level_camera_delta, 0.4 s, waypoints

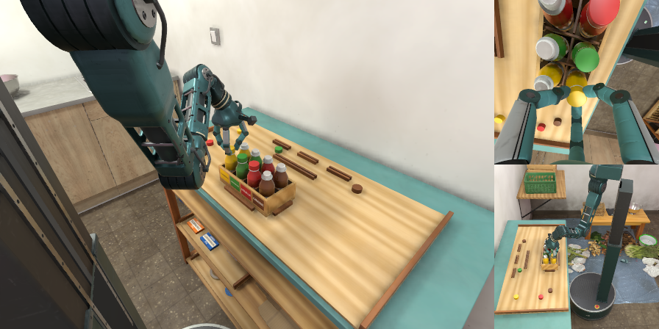R -72 433 722, 0 100 0, -91 0 -42, 23, tips 0 -19 150, 17 10 150, -18 10 151. Base. Camera 577, -2 57 82, 100 4 0

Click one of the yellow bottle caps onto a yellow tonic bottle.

R500498499500500500518t500540469i454473450m546473449 B500500500
